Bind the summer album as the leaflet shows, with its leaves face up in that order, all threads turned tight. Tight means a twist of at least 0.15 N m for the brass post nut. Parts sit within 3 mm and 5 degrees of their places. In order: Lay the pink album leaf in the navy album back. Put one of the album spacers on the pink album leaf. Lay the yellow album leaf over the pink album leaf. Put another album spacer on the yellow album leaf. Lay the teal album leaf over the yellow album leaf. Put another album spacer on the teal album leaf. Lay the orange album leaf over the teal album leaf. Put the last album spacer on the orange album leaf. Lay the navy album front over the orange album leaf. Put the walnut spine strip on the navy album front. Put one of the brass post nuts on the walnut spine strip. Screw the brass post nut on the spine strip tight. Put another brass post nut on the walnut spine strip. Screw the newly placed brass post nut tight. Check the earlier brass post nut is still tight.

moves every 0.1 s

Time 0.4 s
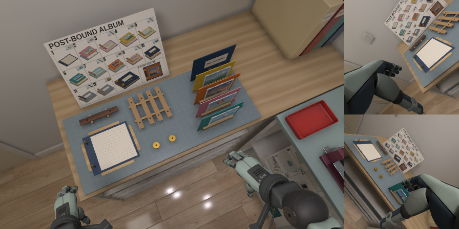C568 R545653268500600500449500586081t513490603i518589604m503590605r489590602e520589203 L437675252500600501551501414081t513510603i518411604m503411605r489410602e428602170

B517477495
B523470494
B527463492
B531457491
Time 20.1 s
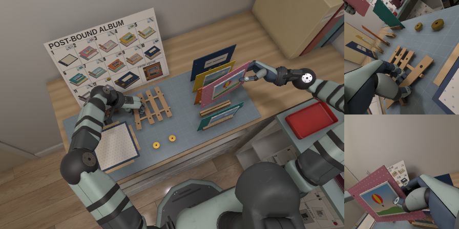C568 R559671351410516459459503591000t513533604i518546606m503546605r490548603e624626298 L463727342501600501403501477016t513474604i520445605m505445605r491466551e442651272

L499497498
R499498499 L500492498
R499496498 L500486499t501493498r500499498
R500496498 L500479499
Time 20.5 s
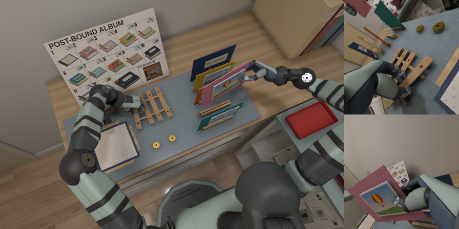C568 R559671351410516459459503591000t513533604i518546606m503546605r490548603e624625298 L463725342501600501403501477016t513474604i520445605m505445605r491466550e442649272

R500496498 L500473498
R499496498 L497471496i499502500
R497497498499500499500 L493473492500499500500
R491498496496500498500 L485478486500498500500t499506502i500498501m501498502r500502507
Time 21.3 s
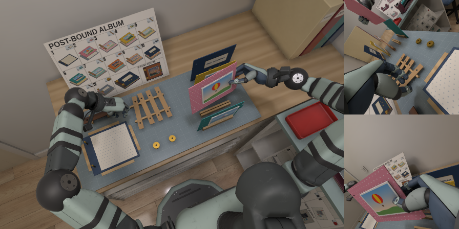C568 R548670347411517457461521590000t513533604i518546606m503546605r490548603e610617296 L449707329501600501405501470014t513474605i520447606m506447606r492466555e436638256

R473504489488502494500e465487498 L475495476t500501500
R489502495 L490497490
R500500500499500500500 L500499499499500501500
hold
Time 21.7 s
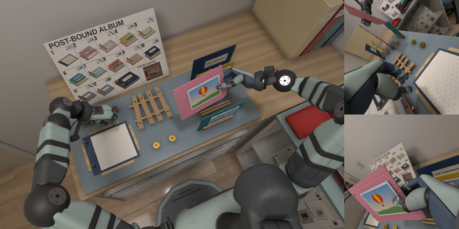C568 R540671344412518457464533587000t513533604i518546606m503546605r490548603e601614295 L442706323500600501405501468015t513474604i520447606m506447606r492466555e434636250

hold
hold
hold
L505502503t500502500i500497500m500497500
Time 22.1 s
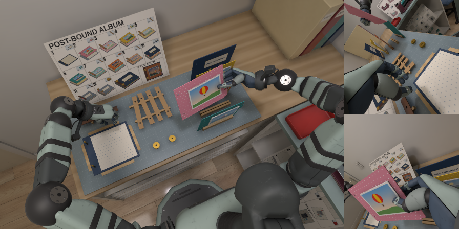C568 R540671344412518457464533587000t513533604i518546606m503546605r490548603e601613295 L442706323500600500405500468015t513474604i520447606m506447606r492466555e434636250

L513505509500501500500t500506500i500494500m500494500
L522510517500502500500
L529513524500502499500
L533516527500502499500
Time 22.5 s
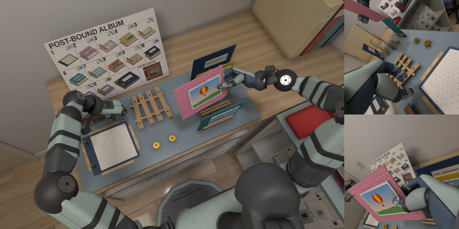C568 R540671344412518457464533587000t513533604i518546606m503546605r490548603e601613295 L451710331501600500405501470026t512480604i520442606m506441606r492466555e437639258

L533517526501503500500
L528518522501502500500
L521518516501501499500
L511515508
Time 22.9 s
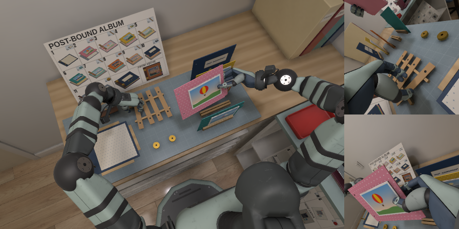C568 R541671345412518457464533587000t513533604i518546606m503546605r490548603e601613295 L463718342501600500404501473026t512480604i520441606m506441606r492466555e442646269

L504510502
L501505499
hold
hold
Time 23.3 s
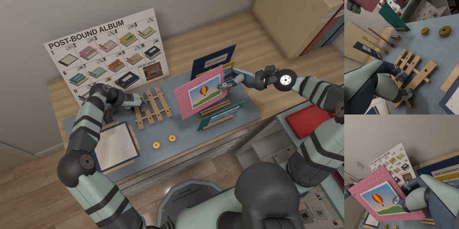C568 R541671344412518457464533587000t513533604i518546606m503546605r490548603e602613295 L464721342501600501404502473026t512480604i520441606m506441606r492466555e442647271

hold
L500502499
L500506499500500501500
L500509499
L499509499
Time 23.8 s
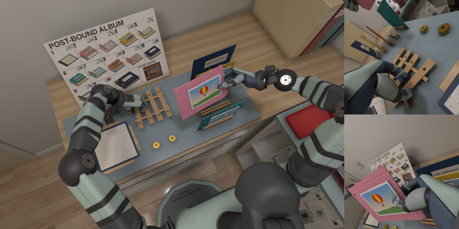C568 R541671344412518457464533587000t513533604i518546606m503546605r490548603e601613295 L464724342501600501404501473026t512480604i520441606m506441606r492466555e442648271

L498507499
L497505498
L496504498
L497502498
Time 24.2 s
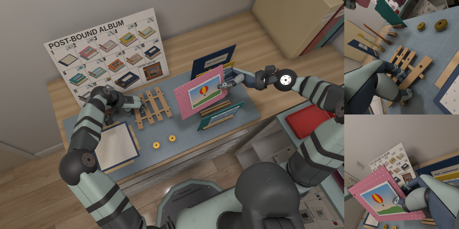C568 R541671344412518457464533587000t513533604i518546606m503546605r490548603e602613295 L463727342501600501404501473026t512480604i520441606m506441606r492466555e442650272

hold
hold
Lt500498500i500503500m500503500
Lt500495500i500506500m500506500
Lt500495500
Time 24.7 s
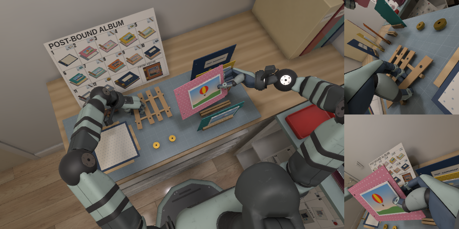C568 R541671344412518457464533587000t513533604i518546606m503546605r490548603e602613295 L462727342501600501404501473022t513479604i520444606m506444606r492466555e442650272

Lt500495499i499503499m500503499
Lt501492498i499504499m499503498r500500498
hold
Lm500504499r500500497
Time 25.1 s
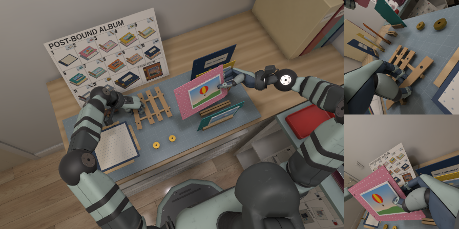C568 R541671344412518457464533587000t513533604i518546606m503546605r490548603e601613295 L462727342501600501404501473017t513475604i520446606m505446605r492466553e442650272

Lt500494499
Lr500500498
Lr500500498
L500498499
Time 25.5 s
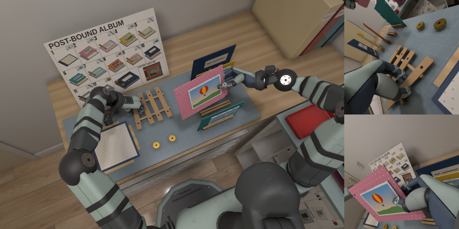C568 R541671344412518457464533587000t513533604i518546606m503546605r490548603e601613295 L462727342501600501404501473016t512476604i520447606m506447605r492466551e442650272

L500497499m499502499r500499498
L500494499t500495499
L500493498i500502499
L500494498t500496499m500502499
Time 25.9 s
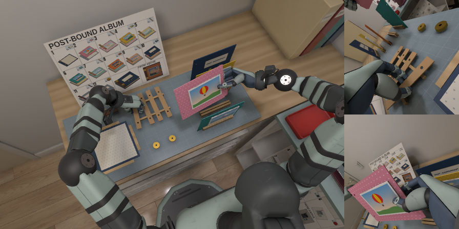C568 R541671344412518457464533587000t513533604i518546606m503546605r490548603e601613295 L462725342501600501404501473017t512476605i520447605m505446605r491465549e442649271

L500496498
L500497499t501494498i500503499
Lt501493498m500503499
Lr500499499
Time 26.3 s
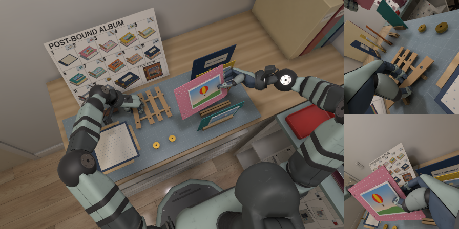C568 R541671344412518457464533587000t513533604i518546606m503546605r490548603e602613295 L462724342501600501404501473016t512475604i520447605m505446605r492465549e442648271

Li499504499
hold
R497500497499500499500 L500495499
R492501496497500498500 L500488499
R487501494494501497500 L499480498
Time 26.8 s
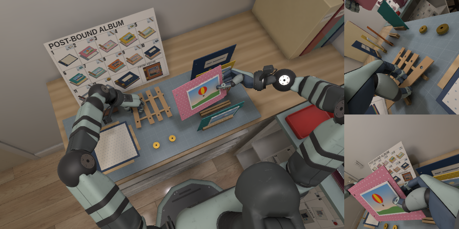C568 R539672344412518456464535586000t513533604i518546606m503546605r490548603e600613294 L462722342501600501404501473016t512475604i520447605m505446605r491464548e442647271

R482502491492501496500 L499474497
R479502490492501495500 L495472494
R478502490491501495500 L489475489500499500500
R477502490491501495500 L480482481500498500500
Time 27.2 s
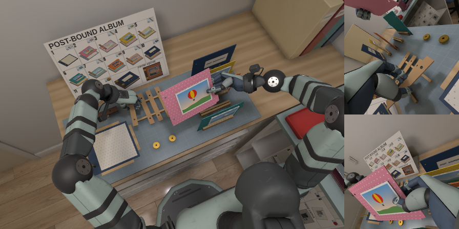C568 R530673340413519455469549582000t513533604i518546606m503546605r490548603e592610292 L460710340500600501404501473016t512475604i520447605m505446605r491464548e442641266

R477503489491501495500 L472488474500497500500
R477503489491501495500 L468491470500497500500
R477502490490501495500 L466493468499497500500
R478503491490502494500 L465494468499496500500
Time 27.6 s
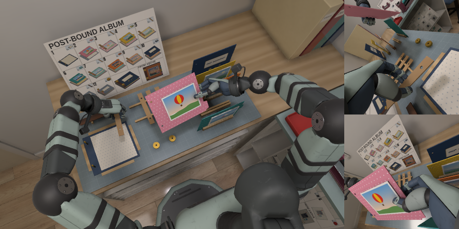C568 R521674336413519454473560575000t513533604i518546606m503546605r490548603e584609289 L448707329501600501405501469016t512475604i520447605m505446605r491464548e436636254

R477505490490501494500 L465494468500496500500
R473509488489501494500 L466493468500497501500
R469515487488502494500e471505504 L466493468499497501500e491498475
R465521487487502493500 L467494469499496500500e491500477
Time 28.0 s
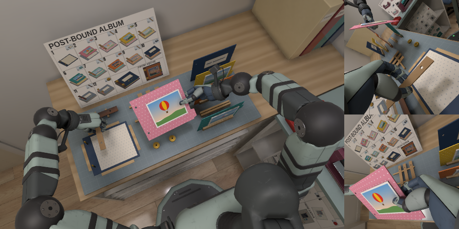C568 R508679331414520452482576562000t513533604i518546606m503546605r490548603e573609288 L431704313500600500407500463016t512475604i520447605m505446605r491464548e432634241

R462524486486501492500 L470494472500497500500
R461526486485501492500 L478495479500498501500
R462526486485502492500 L487497487499498501500
R462526485486502492500 L495498494
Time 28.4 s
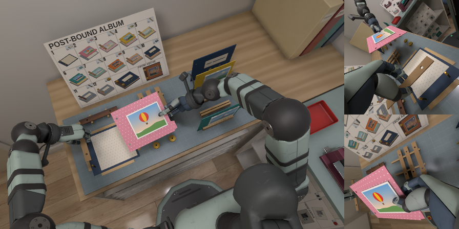C568 R492689325416520449493588546000t513533604i518546606m503546605r490548603e560615293 L421702304500600501409500459016t512475604i520447605m505446605r491464548e430633234

R461526485486502492500e479519519
R461526485485502493500
R462525486485502493500e481526525
R464524486486502492500e483528525
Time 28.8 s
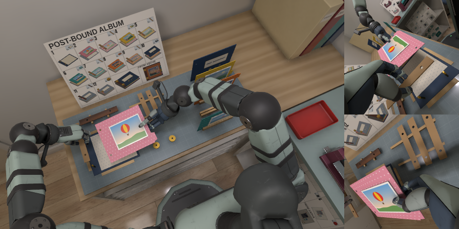C568 R474701319417518447505597525000t513533604i518546606m503546605r490548603e551624301 L420702303500600500409500459016t512475604i520447605m505446605r491464548e430633234

R467522487488502493500 Lt500493498i500503499
R476516490491501495500
R485510493494501497500
R494504496
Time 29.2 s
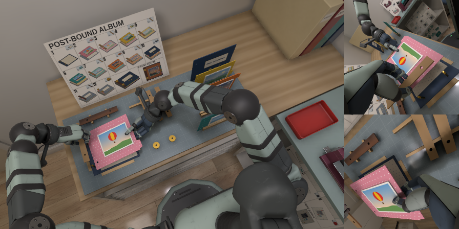C568 R460710314418518446516598508000t513533604i518546606m503546605r490548603e544634307 L420702303500600500409500459016t512475604i520447605m505446605r491464548e430633234

hold
hold
hold
hold
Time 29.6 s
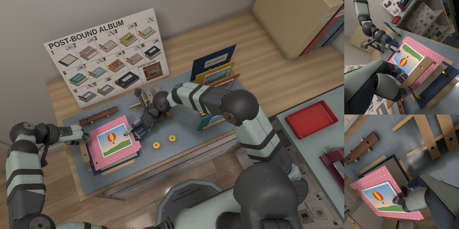C568 R460710313418518446516598508000t513533604i518546606m503546605r490548603e544634307 L420702303500600500409500459016t512475604i520447605m505446605r491464548e430633234

R501499500
L502499499
L503499500
hold
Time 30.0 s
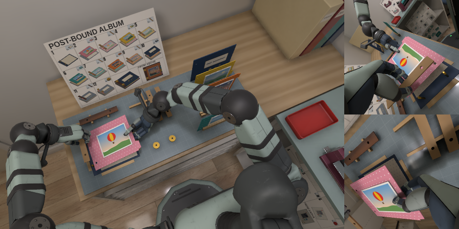C568 R460710314418518446516598508000t513533604i518546606m503546605r490548603e544634307 L420702303500600500409500459016t512475604i520447605m505446605r491464548e430633234

hold
hold
R499501498
R495502498e498506504
R491503497501499500500e497509506
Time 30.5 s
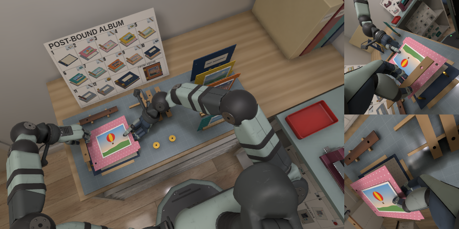C568 R458711313418518446516598508000t513533604i518546606m503546605r490548603e544635308 L420702303500600500409500459016t512475604i520447605m505446605r491464548e430633234

R489504497501500499500e495509504
R491504497501500499500e494508502
R494502497e496507502
R497501498e498505502
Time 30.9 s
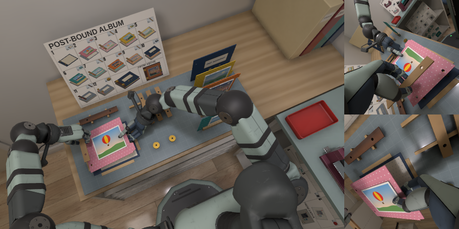C568 R454713312418519445517598509000t513533604i518546606m503546605r490548603e542638309 L420702303500600500409500459016t512475604i520447605m505446605r491464548e430633234

hold
hold
hold
hold
